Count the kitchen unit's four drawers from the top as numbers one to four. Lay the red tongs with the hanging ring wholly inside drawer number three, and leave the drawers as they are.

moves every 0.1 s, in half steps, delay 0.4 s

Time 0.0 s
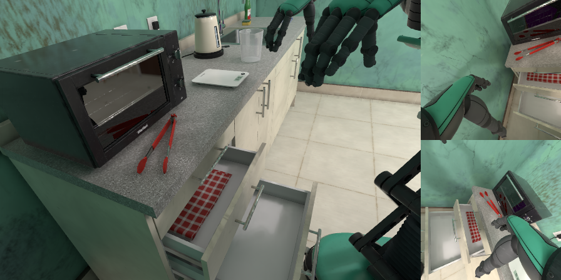C535 R554547416501600500405501469096t515488623i521606624m504606625r487607622l472604602e646512472 L547535337500600500595500531096t515512623i521394624m504394625r487393622l472396602e602499266

hold
R486502496500502500500t500501500i500499500r500496500l500497501
R463508486500504500500t500511503i500495502m500497501
R440516477500506500500t500502501i500498501m500497500r500498500l500499501
R425520471500508500500t500501501i500498501m500497500r500499500l500498501
R412522468500512500500
R405522466501516502500m500499500l500500501
R403524463500518503500t500499500l501500500
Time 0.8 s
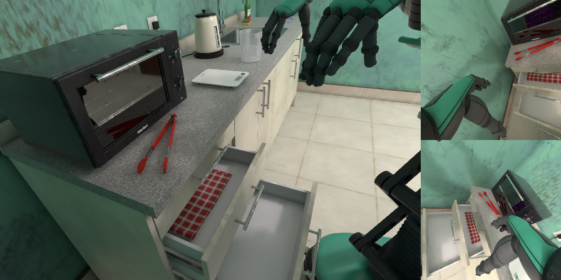C535 R547548413501600500404501471094t515494625i521603625m504604626r488603622l472602603e635511474 L547535337500600500595500531096t515512623i521394624m504394625r487393622l472396602e602499266

R403526463500518503500l500501500
R403528463501520502500
R403528463501520502500e392576443
R403530466501520502500
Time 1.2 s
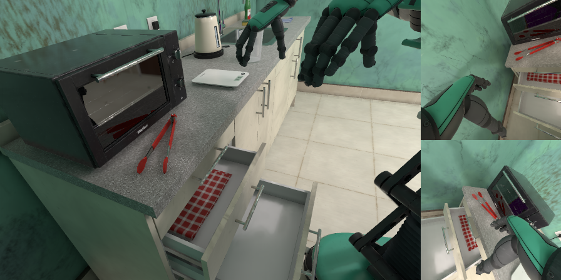C535 R529553407501600500402501480095t515492624i521602626m504603626r488602622l472601604e615515474 L546535337500600500595500531096t515512623i521394624m504394625r487393622l472396602e602499266

R403530466501520502500l500501499
R405534466500518503500
R407536468501518504500
R406542470503516503500
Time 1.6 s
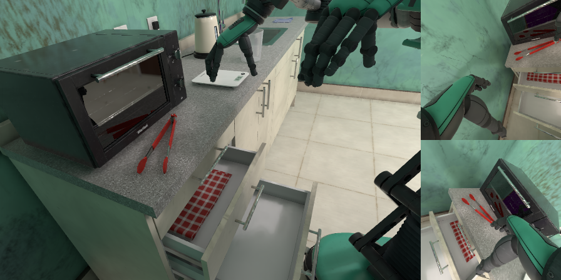C535 R508559398501600499400501494096t515491624i521602626m504602626r488602622l472601604e589533464 L546535337500600500595500531096t515512623i521394624m504394625r487393622l472396602e602499266

R406546470501514502500
R412552474500512503500e458510429
R418558479501508504500
R432558486
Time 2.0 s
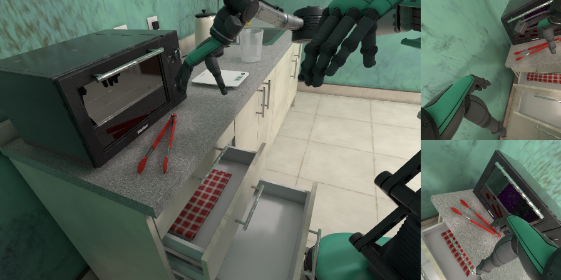C535 R488567391501600499400501508096t515491624i521602626m504602626r488602622l473598605e573542448 L546535337500600500595500531096t515512623i521394624m504394625r487393622l472396602e602499266

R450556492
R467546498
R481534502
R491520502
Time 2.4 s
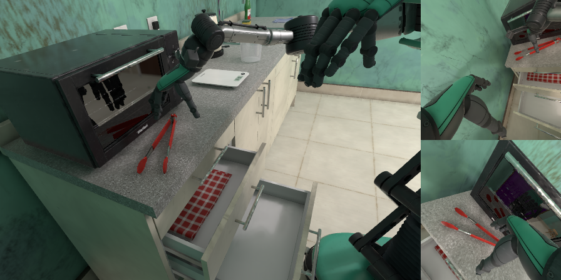C535 R469579385501600500401501515096t515491624i521602626m504602626r488602622l473598605e564545431 L546535337500600500595500531096t515512623i521394624m504394625r487393622l472396602e602499266

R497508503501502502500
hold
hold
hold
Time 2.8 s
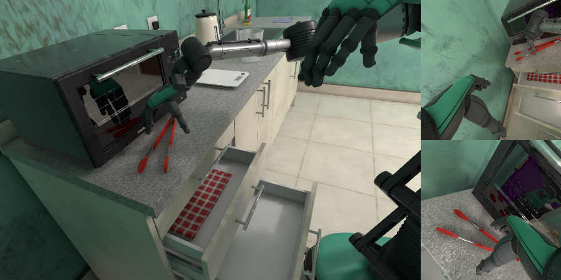C535 R463588384500600500401500515096t515491624i521602626m504602626r488602622l473598605e561548424 L546535337500600500595500531096t515512623i521394624m504394625r487393622l472396602e602499266

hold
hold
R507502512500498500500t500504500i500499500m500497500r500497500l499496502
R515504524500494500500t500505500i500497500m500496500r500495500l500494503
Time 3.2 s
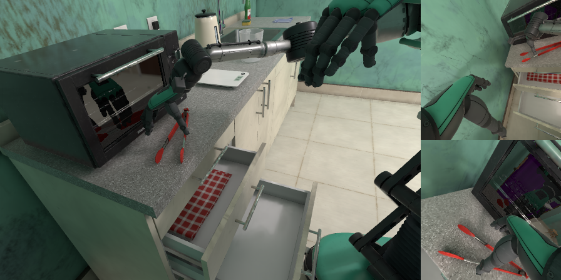C535 R463589384500600500401500516096t515491624i521602626m504602626r488602622l473598605e561548423 L546535337500600500595500531096t515512623i521394624m504394625r487393622l472396602e602499266

R517510533499494498500t500505500i500497500m500496500
R517514533499494498500t500505500i500496500m500496500r500495500l500496502
R514520527500494500500t500505500i500496500m500496500r500495500l500497501
R511524517t500505500i500496500m500495500r500495500l500496501
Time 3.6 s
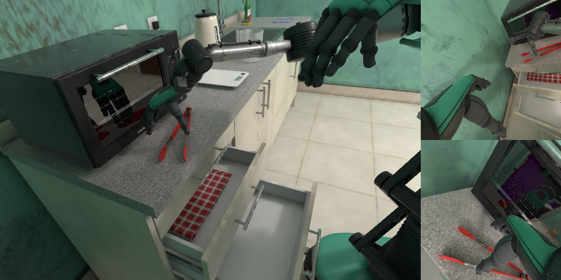C535 R464590387500600500401500514090t515495624i521600626m504600626r488600622l472595607e563549427 L546535337500600500595500531096t515512623i521394624m504394625r487393622l472396602e602499266

R508526509500498500500t500505500i500497500m500495500r500495500l500496500
R505524506t500505500i500497500m500495500r500495500l499498500
R501520504t500505500i500497500m500495500r500495500l499501499
R500514503t500505500i500497500m500495500r500495500l499503498
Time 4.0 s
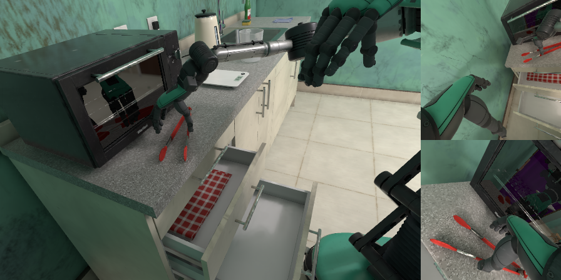C535 R467594393500600500401500510079t515501624i521595626m504595626r488594622l473588610e566551433 L547535337500600500595500531096t515512623i521394624m504394625r487393622l472396602e602499266

Rt500499500i500497500m500495500r500495500l499503498
Rt500499500i500497500m500495500r500495500l499503498
Ri500497500m500495500r500495500l499508498
Ri500497500m500495500r500495500
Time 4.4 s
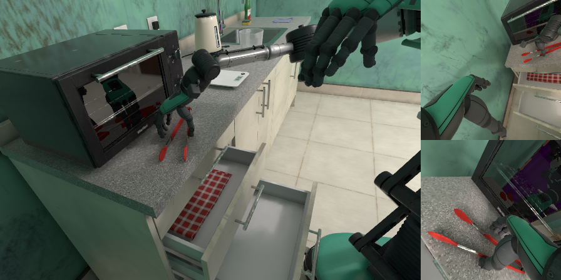C535 R467598393500600500400500510069t515506624i521591626m504589626r488587622l473583611e567552433 L546535337500600500595500531096t515512623i521394624m504394625r487393622l472396602e602499266

Ri500497500m500495500r500495500
Ri500497500m500495500r500495500
Ri500496500m500495500r500495500
Rm500495500r500495500
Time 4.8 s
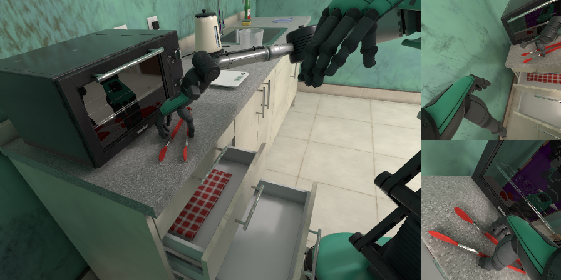C535 R467599394500600500400500510066t515505624i521588626m504583626r488582622l473586610e567552433 L546535337500600500595500531096t515512623i521394624m504394625r487393622l472396602e602499266

Ri500496500m500495500r500495500
Ri500496500m500494500r500495500
R502500499i500496500m500494500r500495500
Ri500495500m500494500r500495500
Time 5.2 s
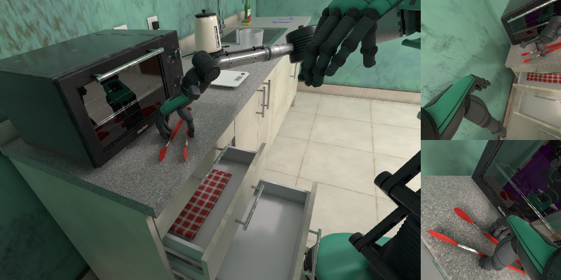C535 R467598394500600500400500510061t515505624i521584626m504577626r488576622l472590609e567552433 L546535337500600500595500531096t515512623i521394624m504394625r487393622l472396602e602499266

R500500500i500495500m500494500r500495500
Ri500494500m500494500r500495500
Ri500494500m500494500r500495500
Ri500494500m500499500r500495500
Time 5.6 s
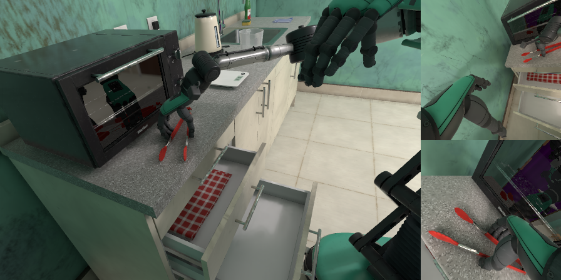C535 R467599393500600500400500510055t515505624i521579626m504570626r488570622l472590609e567552433 L546535337500600500595500531096t515512623i521394624m504394625r487393622l472396602e602499266

Ri500494500m500500499r500495500
Ri500493500r500495500
Ri500493499r500500499
Ri500493500
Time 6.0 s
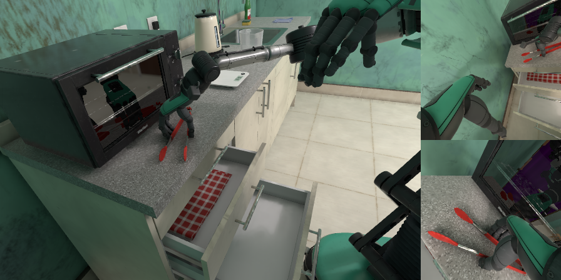C535 R467599393500600500400500510049t515504624i521572626m504565626r488563622l472590609e567552433 L546535337500600500595500531096t515512623i521394624m504394625r487393622l472396602e602499266

Rt500507500i500497499m500499500r500498499
Rt500516500i500494498m500497499r500499500
Rt501524498i500490496m500495498l500499500
Rt501523498i500489496m500495498r500498499
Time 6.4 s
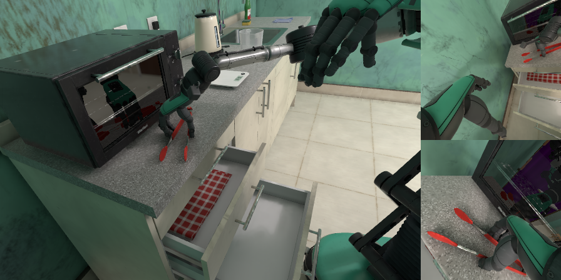C535 R467599393500600500400500510047t515503624i521565626m504565625r488562621l472591609e567552433 L546535337500600500595500531096t515512623i521394624m504394625r487393622l472396602e602499266

Rt501519497i499485496m500492499l500499500
Ri499484496m500492499l500498501
R500496500500498500500t501510498i499485497m500493500
Rt501510498i500488497m500494500
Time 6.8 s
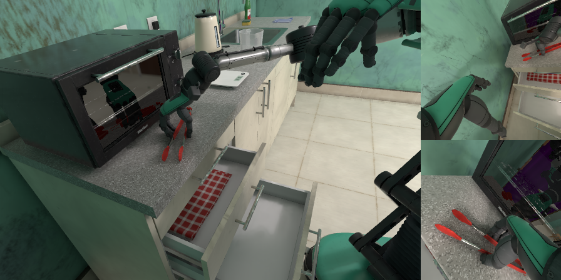C535 R467599393500600500400500510029t515517624i521561624m504561624r488561621l472589609e567552433 L546535337500600500595500531096t515512623i521394624m504394625r487393622l472396602e602499266

Rt501505499i500493499r500501501l501501500
Rt500501500i500496500m500497501l500503499
Rt500503500i499495499m500497500
Rt501507499i499494498r500499500l500502499
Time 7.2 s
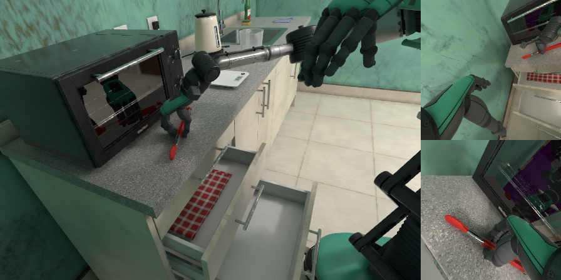C535 R467599393500600500400500509008t515527623i520549623m504552623r488559620l472588610e567552433 L546535337500600500595500531096t515512623i521394624m504394625r487393622l472396602e602499266

Rt502512497i499493497
hold
Rt502512497i500492497m500495498r500499500
R502498499t501511498m500494498
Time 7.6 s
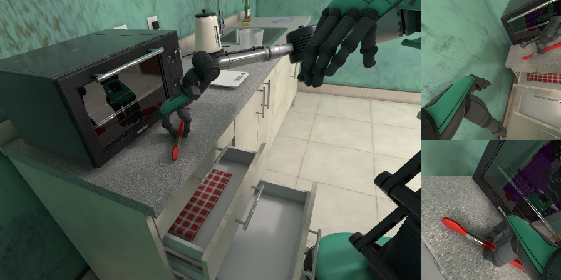C535 R467599393500600500400500509010t515524624i520548624m504550624r488560621l472589609e567552433 L546535337500600500595500531096t515512623i521394624m504394625r487393622l472396602e602499266

hold
Rt501512498i499491497m501494498r500499500
hold
hold
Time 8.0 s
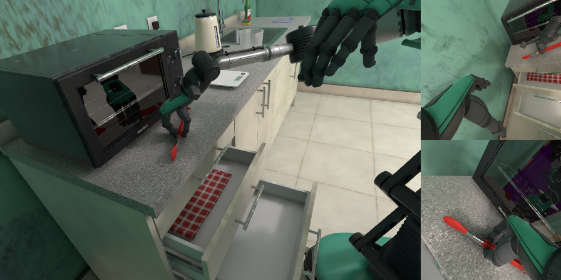C535 R467599393500600500400500509007t515526623i521547625m504548625r488558621l473587610e567552433 L546535337500600500595500531096t515512623i521394624m504394625r487393622l472396602e602499266

Rt501515496i498494497
R501488502
R503474500
R506456498t502516496i499496498r500499500
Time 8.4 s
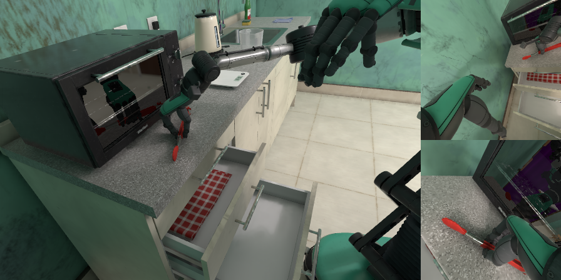C535 R467599393500600500400500509006t515524624i522545624m504547625r488558621l473586610e567552433 L546535337500600500595500531096t515512623i521394624m504394625r487393622l472396602e602499266

R512440493t502517496m501495497e500476513
R535440482498502501500t503519495i500495498m501494496
R567458469500506500500t503521494i500494497r500498499
R590482458502510499500t503522494i499493497m500493496l500503499
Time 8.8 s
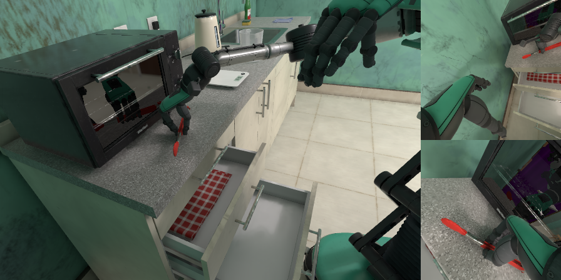C535 R468594393500600500400500509006t514524624i520545624m504547625r488557621l473586610e567551434 L546535337500600500595500531096t515512623i521394624m504394625r487393622l472396602e602499266

R596502456499512498500
R594520454499512498500
R593534455500514497500
R588548456500516497500
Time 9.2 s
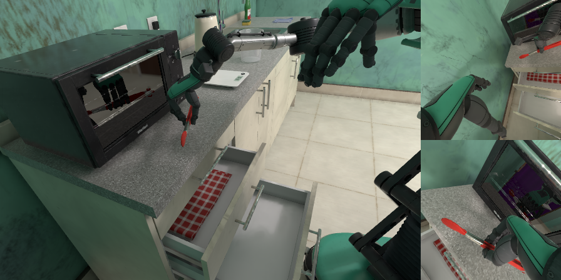C535 R481585388499600500401499513006t515525624i521545624m505547624r488556621l473587610e570549441 L546535337500600500595500531096t515512623i521394624m504394625r487393622l472396602e602499266

R584560460500516497500
R578570462502514499500e508526494
R570578466502514499500
R564582468500514500500
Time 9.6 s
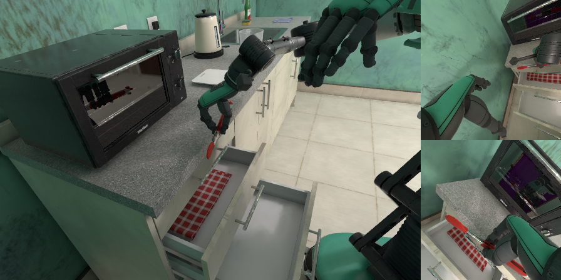C535 R501591379499600499403499524006t515525624i520546624m504546624r488555620l473587610e574553444 L546535337500600500595500531096t515512623i521394624m504394625r487393622l472396602e602499266

R563586469500512497500m501493495
R560586472500508497500
R555588476500506500500
R551592477e515536480
